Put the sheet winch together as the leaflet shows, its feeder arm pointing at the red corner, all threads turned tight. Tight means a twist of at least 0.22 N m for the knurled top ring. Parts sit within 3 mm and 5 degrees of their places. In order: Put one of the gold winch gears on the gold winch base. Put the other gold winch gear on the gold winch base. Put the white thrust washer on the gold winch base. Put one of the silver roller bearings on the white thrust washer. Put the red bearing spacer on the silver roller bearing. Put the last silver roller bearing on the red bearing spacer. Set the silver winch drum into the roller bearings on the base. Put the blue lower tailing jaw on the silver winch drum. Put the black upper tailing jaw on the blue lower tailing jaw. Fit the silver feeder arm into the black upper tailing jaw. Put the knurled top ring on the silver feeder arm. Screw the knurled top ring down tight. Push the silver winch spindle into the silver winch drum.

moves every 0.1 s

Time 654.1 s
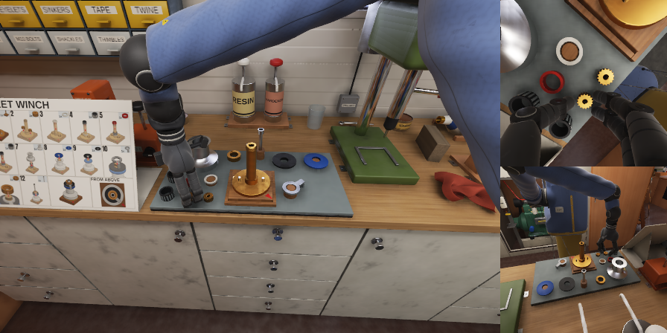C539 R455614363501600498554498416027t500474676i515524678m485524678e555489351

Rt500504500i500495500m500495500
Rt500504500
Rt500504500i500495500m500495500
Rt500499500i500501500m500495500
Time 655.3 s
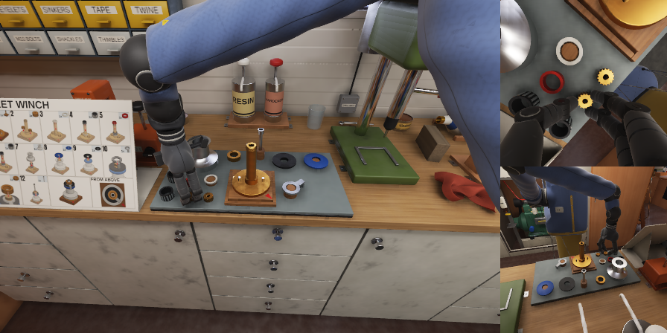C539 R455614363501600498554498416015t500479676i515521678m485513677e555489351

Rt500509497m500494498
Ri500491497
hold
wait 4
R499501499
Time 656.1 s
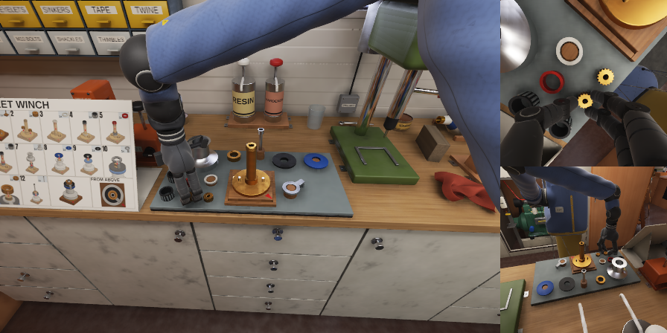C539 R455614363501600498554498416014t500479676i515520678m485513677e555489351

hold
hold
R503489499500501500500
R507476500500502500500
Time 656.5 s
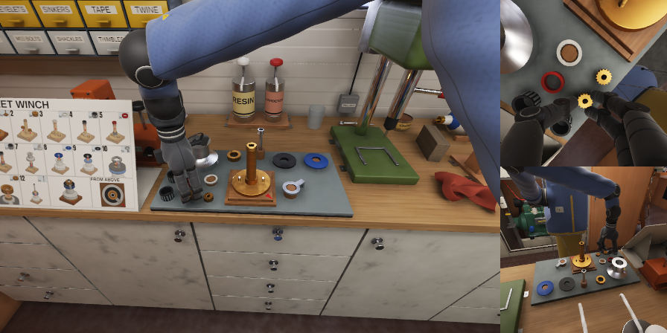C539 R456611363501600498553498415014t500479676i515520678m485513677e556488350

R516465502500503500500
R524461503500504500500
R530459505500504500500t500511497i500490497e532476483
R533461506500504499500t500512495i500489496m500493497e532476481
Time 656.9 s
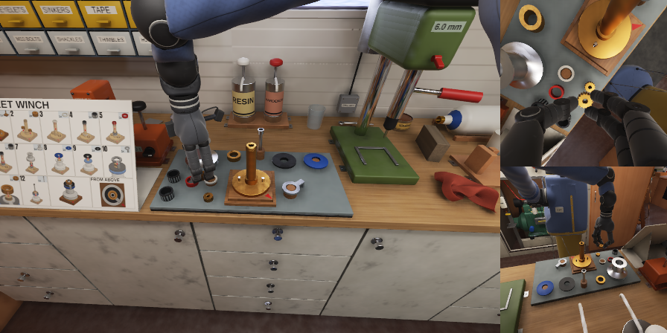C539 R467593365501600499548499412014t500480676i515520678m485513677e568479345

R534463506499504499500t500513495i500488496m500492497e533479481
R536465506499504500500e532479479
R538466507500504499500e528468470
R539468507500505499500e527469468
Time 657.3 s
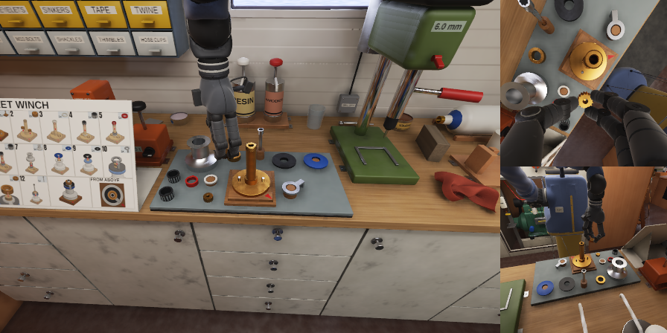C539 R484578369501600499542499409014t500480676i515520678m485513677e583467334

R541472507500505499500e531481474
R543479508499504499500e532490480
R539492507499503500500e529497487
R533507506500503499500
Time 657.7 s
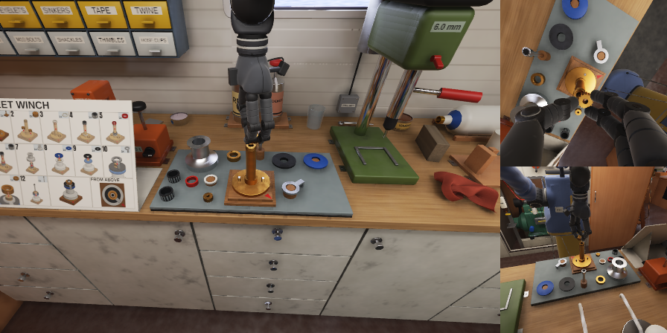C539 R502571372500600498536498407014t500480676i515520678m485513677e597462325

R521525504500504499500
R509537502500504499500
R502537500500503499500
R499529499
